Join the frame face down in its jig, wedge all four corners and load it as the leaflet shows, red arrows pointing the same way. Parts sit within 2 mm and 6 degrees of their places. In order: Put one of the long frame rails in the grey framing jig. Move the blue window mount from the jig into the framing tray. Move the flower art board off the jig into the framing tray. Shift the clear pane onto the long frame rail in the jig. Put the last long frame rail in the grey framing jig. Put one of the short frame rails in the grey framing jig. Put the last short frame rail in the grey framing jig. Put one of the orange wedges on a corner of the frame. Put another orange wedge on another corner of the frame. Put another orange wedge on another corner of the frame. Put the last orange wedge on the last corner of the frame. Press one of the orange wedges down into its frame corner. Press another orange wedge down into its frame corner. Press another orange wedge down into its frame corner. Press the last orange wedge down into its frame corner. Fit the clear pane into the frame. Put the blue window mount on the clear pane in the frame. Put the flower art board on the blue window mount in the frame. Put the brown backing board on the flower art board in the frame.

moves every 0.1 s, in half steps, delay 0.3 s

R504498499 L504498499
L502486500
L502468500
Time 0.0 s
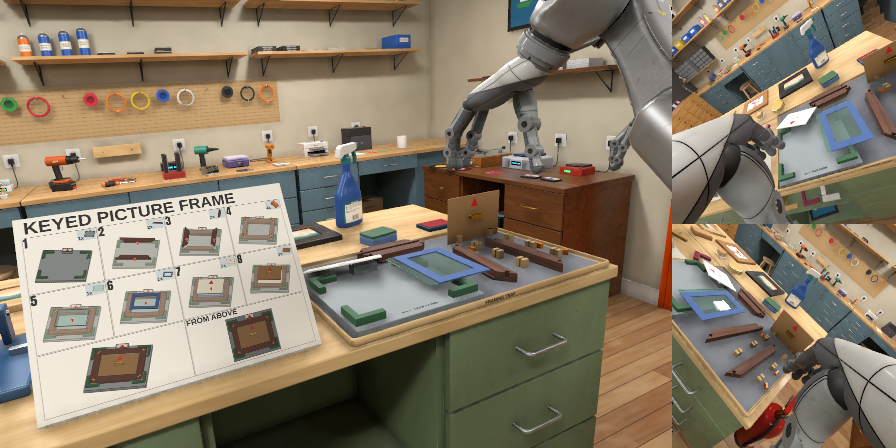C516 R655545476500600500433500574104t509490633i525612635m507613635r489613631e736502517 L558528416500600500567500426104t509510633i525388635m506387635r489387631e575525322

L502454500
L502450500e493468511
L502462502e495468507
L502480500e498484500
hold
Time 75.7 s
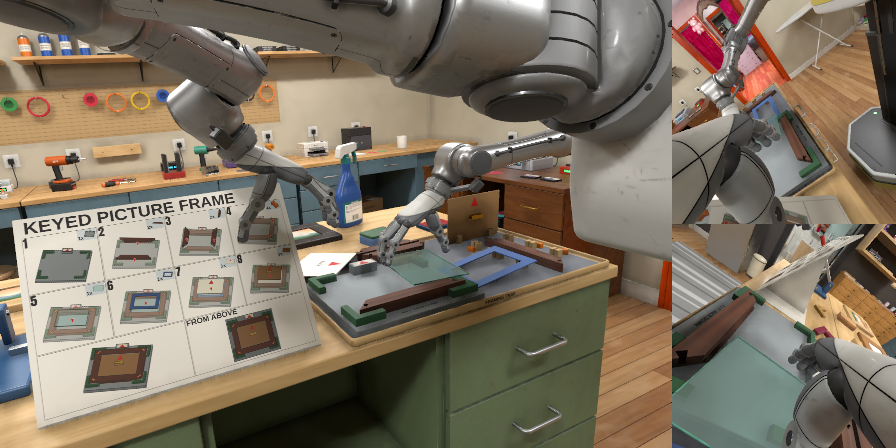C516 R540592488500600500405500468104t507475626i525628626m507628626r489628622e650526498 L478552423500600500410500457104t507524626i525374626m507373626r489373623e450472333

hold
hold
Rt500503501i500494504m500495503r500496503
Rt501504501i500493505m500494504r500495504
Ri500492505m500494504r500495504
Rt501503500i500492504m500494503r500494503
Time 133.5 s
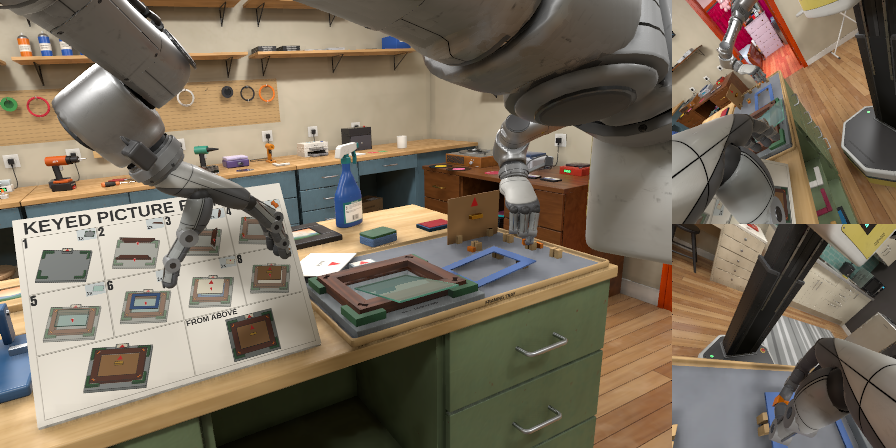C516 R597587489502600500481500402000t518542622i519561624m507548569r489546562e673503502 L463552385500600500421500439104t507524626i525374626m507373626r489373623e463471294

R405494443500506500500t500506497
R405494445500506500500t500506498m500500499e413534514
R405496445500508500500t500506498e409530511
R405494445500508502500t500507498e408526507
R407494443500506502500t500507497e408526503
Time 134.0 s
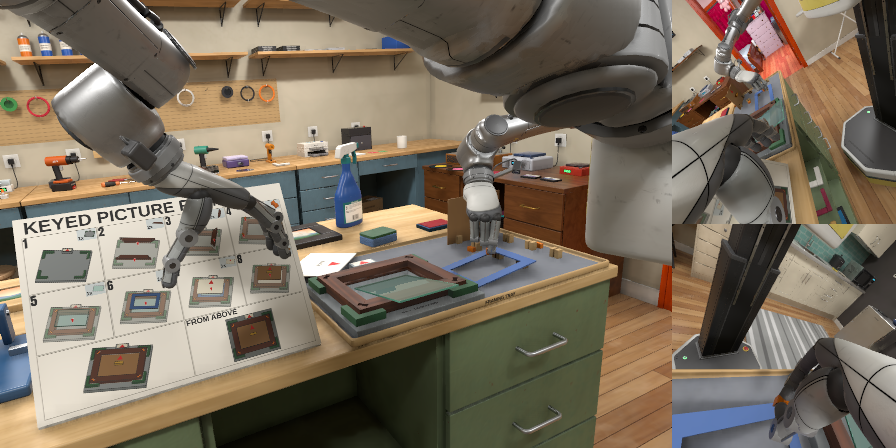C516 R571585475504600499476500403000t518542622i519561624m507549568r489547561e653513507 L463552385500600500421500439104t507524626i525374626m507373626r489373623e463471294

R407494443500506502500t500507497
R405496445498506500500t500507497
R405494445498506500500t500507497
R405494445500506502500t500506498
R407494445500506502500t500506498
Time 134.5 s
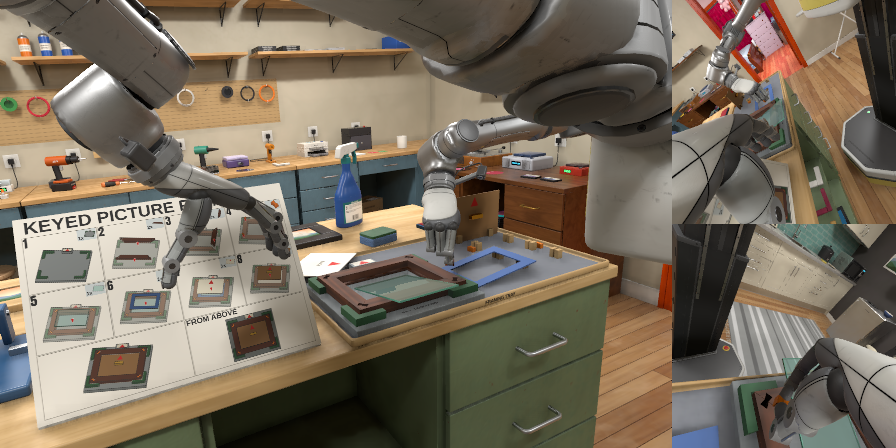C516 R546584460504600499471500404000t518542622i519561624m507549567r489547561e628520507 L462552385500600500421500439104t507524626i525374626m507373626r489373623e463471294

R408496446500506502500t500507497e401508472
R408494446500506502500t500507497
R408496446500506502500t500507497
R416502449500506500500t500507497
R443520468t500507497
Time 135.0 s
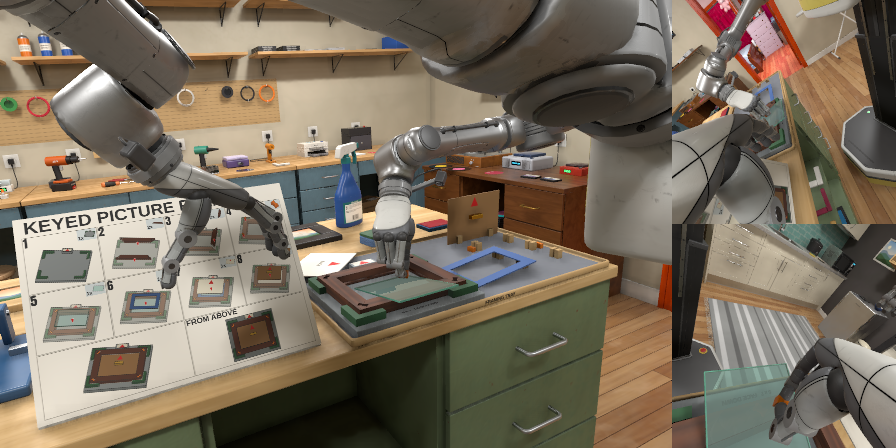C516 R521583445505600498466500406000t518542622i519561624m507549567r489547561e602523501 L462552385500600500421500439104t507524626i525374626m507373626r488373623e463470294

R476538487t499507497
R498532498t499506498
Rt499505498i501495498
R504500501500502502500t499503499i500497499m500500501
Rt499503499m500499503r500499502
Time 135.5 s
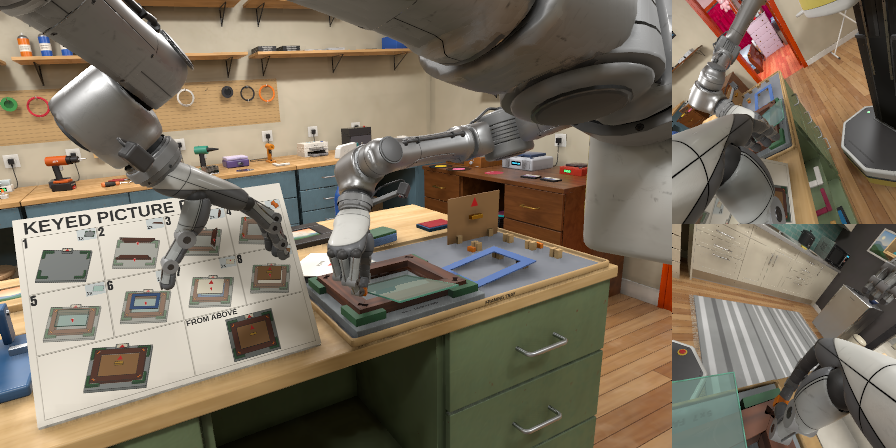C516 R505588436506600498463500407000t518542622i519561624m507549567r489547561e590527493 L462552385500600500421500439104t507524626i525374626m507373626r488373623e463470294

Rt499503499m500499504r500499503
Rt499503499m500499504r500499503
Rt499503499r500499502
R504498501t499503499
R505498503t499503499m500500501
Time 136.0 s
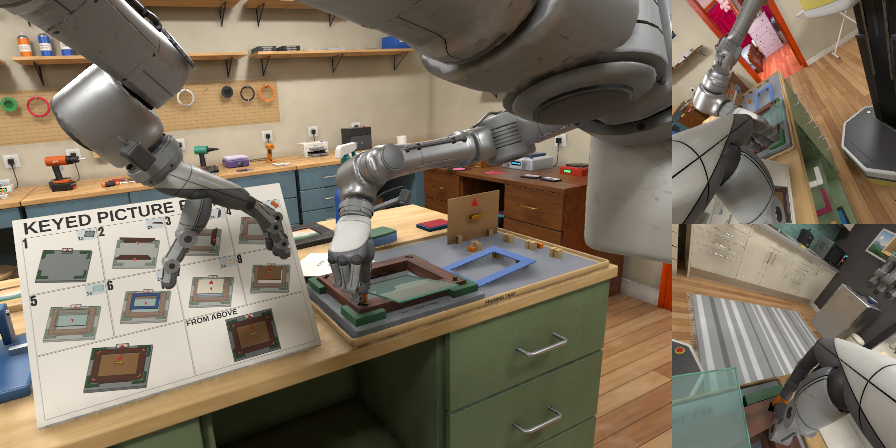C516 R505589436505600498462500407000t518541622i519561624m507548571r489546563e590528493 L462552385500600500421500439104t507524626i525374626m507373626r488373623e463470294

Rt499503499r500500501
Rt499503499
Rt499503499
Rt499503499
R502500500t499503499
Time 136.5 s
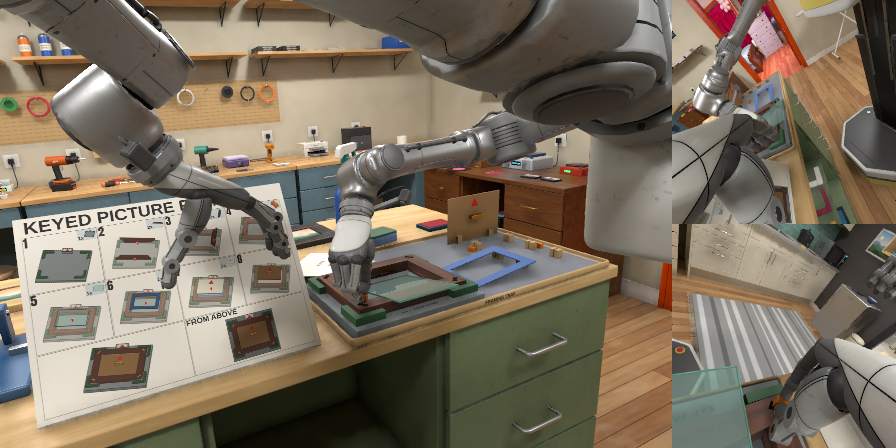C516 R505589437505600498462500407000t518541622i519561624m507547573r489545565e591528493 L462552385500600500421500439104t507524626i525374626m507373626r489373623e463470294

R504504499t499503499
R504506499500502502500t499503499
R504506499t499503499
R504506501t499503499
Rt499503499
R502504500t499503499
R502504500t499503499
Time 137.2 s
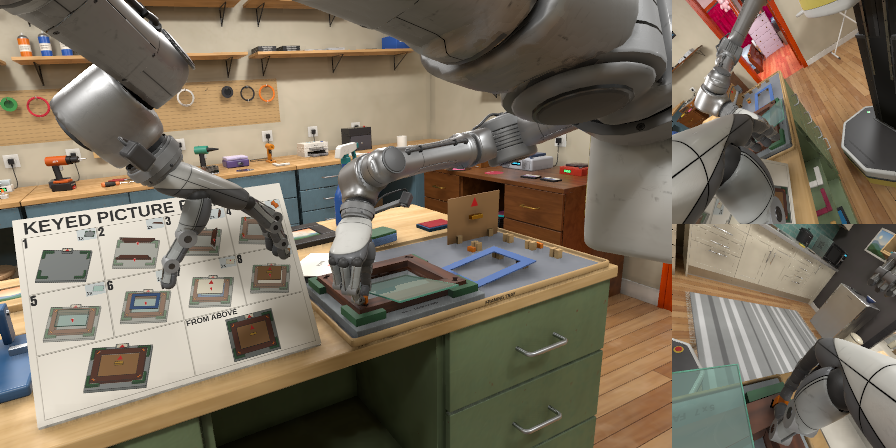C516 R505590437504600498461500408000t518541622i519561624m507547573r489545565e591529493 L462552385500600500421500439104t507524626i525374626m507373626r488373623e463470294

Rt499503499
R504502499t499504499
Rt499505498i501496498m500501499r500500499
Rt499505498i501495498m500501498r500500498
Rt499506498m500501497r500501497
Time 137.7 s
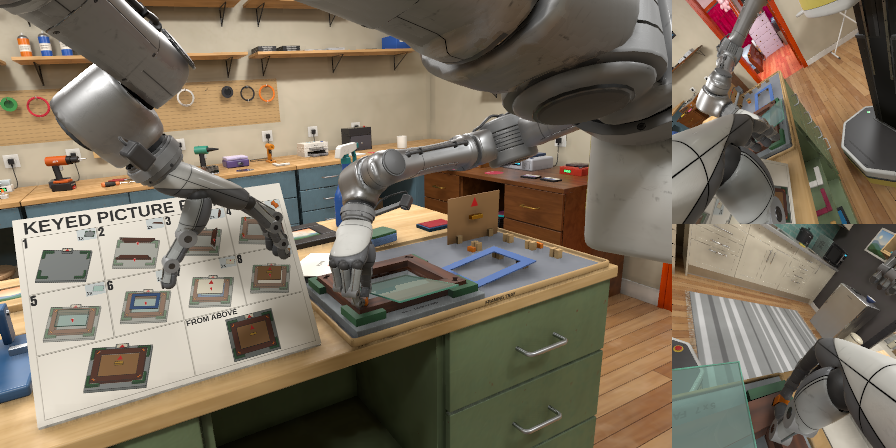C516 R505591437504600498461500408000t518541622i519561624m507547573r489545565e591529493 L462552385500600500421500439104t507524626i525374626m507373626r488373623e463471294

R502502500t499507498i501494498
R502506500t499507498m500500498r500501498
R504508499t499507498m500500498r500501498
Rt499507497
Rt499507498
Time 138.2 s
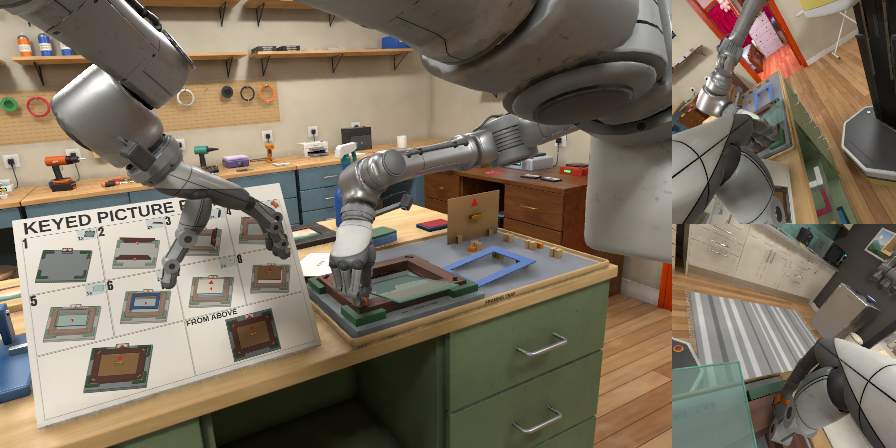C516 R505591437504600498461500408000t518541622i519561624m507548570r489546562e591529493 L462552385500600500421500439104t507524626i525374626m507373626r489373623e463471294

Rt499507498
Rt499507498
R504504499t499503499i500497499
R504502499t500500499i500499500
Rt500499500i500501500
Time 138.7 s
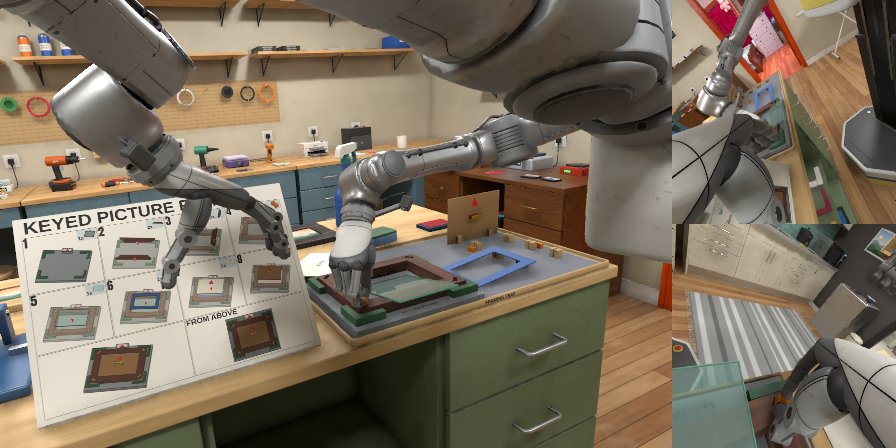C516 R505592437504600498461500408000t518541622i519560623m507548568r489547560e591529493 L462552385500600500421500439104t507524626i525374626m507373626r489373623e463471294

hold
R504500499t500499500i500502500
R504496499i500502501
R504490499t499497500i499505501
R502484500i499505501
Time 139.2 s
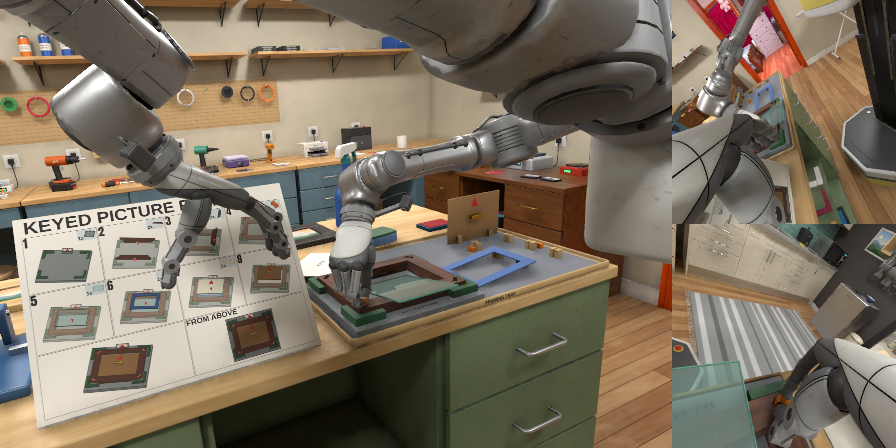C516 R505592437504600498461500408000t518540622i519561623m507548568r489547560e591529493 L462552385500600500421500439104t507524626i525374626m507373626r489373623e463471294

R502478500m500499505r500498504
R504474499i500501500m500498507r500499506
R504478499m500498508r500499506
Rt500499501m500500507r500499506
R502496500t500499500r500498505
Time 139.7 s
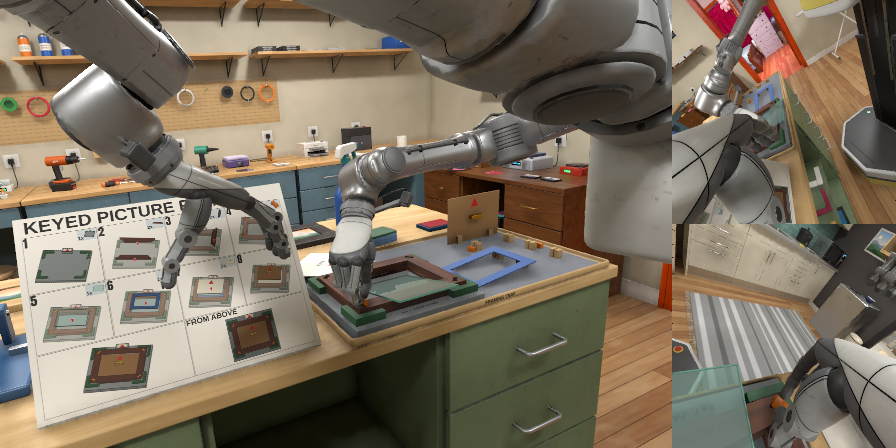C516 R505588437504600498461500408004t517537622i518566624m507547571r489545562e591527494 L462552385500600500421500439104t507524626i525374626m507373626r489373623e463470294

Rt500499500m500500502
Rm500500502
Rr500500501
R504496499502502500500t500498500i500502500
R504494497504514501500t499495500i499505500e505490507
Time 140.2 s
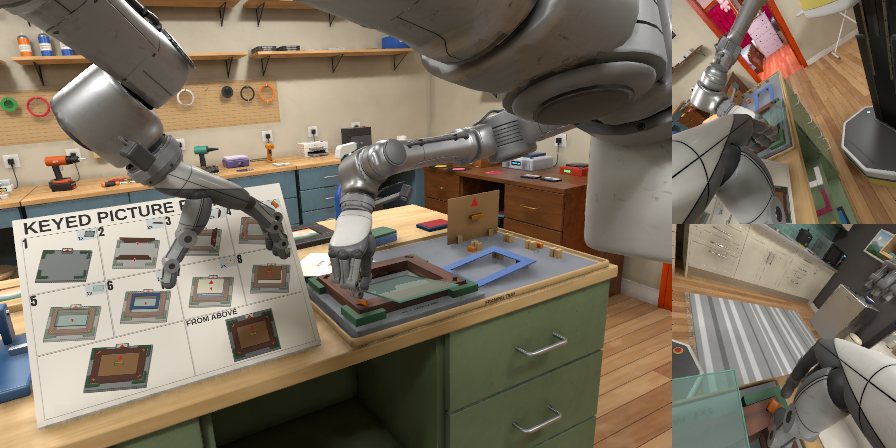C516 R505587437504600498461500408004t517535622i519566624m507546580r489543571e591527494 L462552385500600500421500439104t507524626i525374626m507373626r489373623e463470294

R504494497507528505500t499494500i499506500
R503492495509536507500t499495500
R505492495509538507500
R503492495509538507500
R503492495509538505500
R503494495509538505500
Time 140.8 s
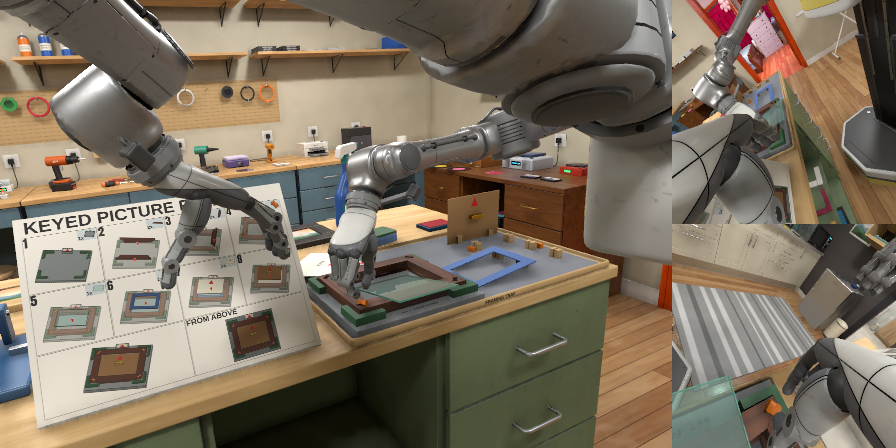C516 R505585437502600503443503418014t516529622i518572624m507547580r489543571e595526497 L462552385500600500421500439104t507524626i525374626m507373626r489373623e463471294

R503494495511536507500
R503492495511536507500
R503492495509538505500
R501492496509538505500
R501492496511538507500
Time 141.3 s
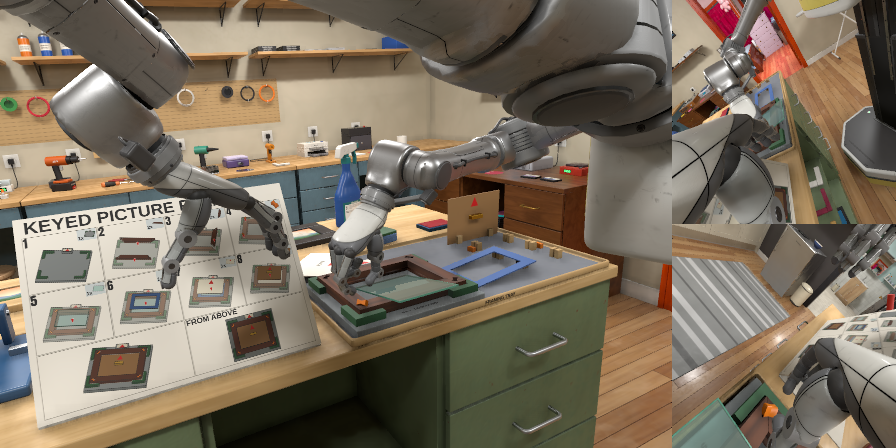C516 R505584436499599511419506442015t516529622i518573624m507547580r489543571e598533495 L462552385500600500421500439104t507524626i525374626m507373626r489373623e463471294

R501494496511536507500
R501494496511536505500
R503494495511536505500
R503492495511538505500
R501492496511538505500
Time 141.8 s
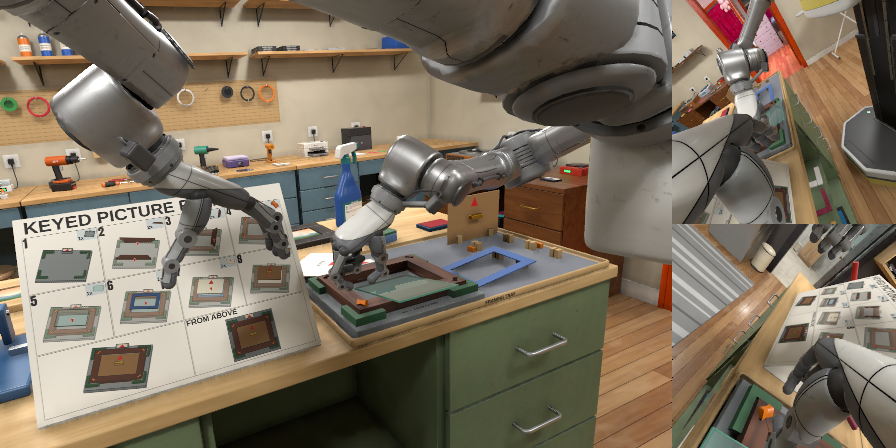C516 R505582436500598520404505473015t516529622i518573624m507547580r489543571e596542489 L462552385500600500421500439104t507524626i525374626m507373626r488373623e463471294

R501494496511536505500
R501494496511536505500
R501494496511538505500
R501494496511538505500
R501500496511534505500
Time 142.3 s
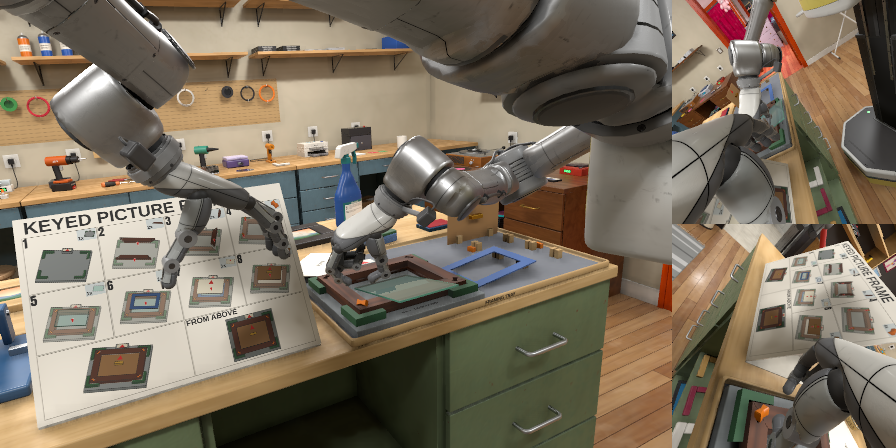C516 R505580435504596527400502507015t516529622i518573624m507547580r489543571e589548481 L462552385500600500421500439104t507524626i525374626m507373626r489373623e463471294

R501520496508524503500
R504538497504514501500e495514482
R504530501
hold
R502500500
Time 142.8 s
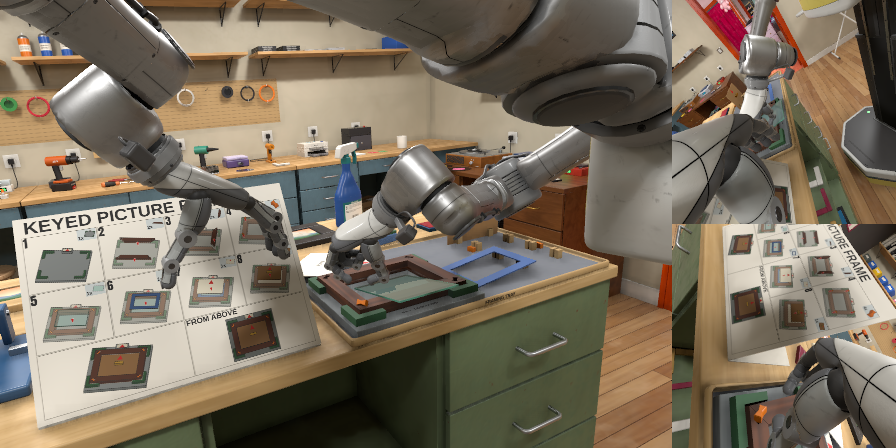C516 R505582434509594533406497534015t516529622i518573624m507547580r489543571e584553473 L462552385500600500421500439104t507524626i525374626m507373626r489373623e463471294

hold
hold
hold
hold
R502498500
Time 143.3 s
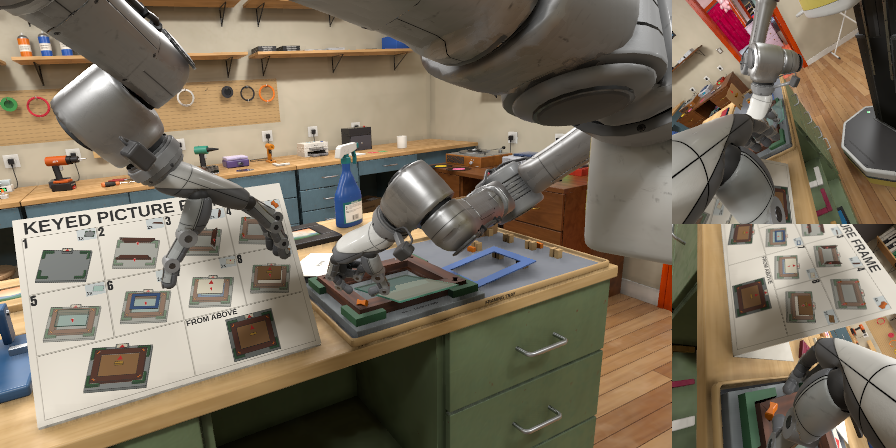C516 R505585434509594533407497536015t516529622i518573624m507547580r489543571e584553473 L462552385500600500421500439104t507524626i525374626m507373626r489373623e463471294

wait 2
R502506500508500497500
R502514502514500496500
R505516503512500496500
R505516505
R505516507
